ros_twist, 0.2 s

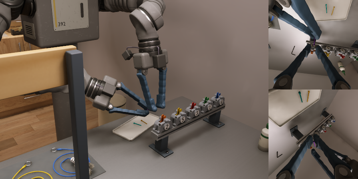R 639 -77 107, 66 64 -39, -31 71 63, 4. L 684 -80 142, 25 -2 -97, 10 100 0, 18. Camera 1105 -601 477, -65 65 -39, 70 71 3

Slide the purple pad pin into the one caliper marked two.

right_twist: {linear: {x: 0.012, y: -0.003, z: 0.004}, angular: {x: 0.22, y: 0.66, z: 0.03}}
right_gripper: {position: 0.000}
left_twist: {linear: {x: 0.048, y: -0.004, z: -0.013}, angular: {x: -0.03, y: -0.12, z: 0.00}}
left_gripper: {position: 0.018}
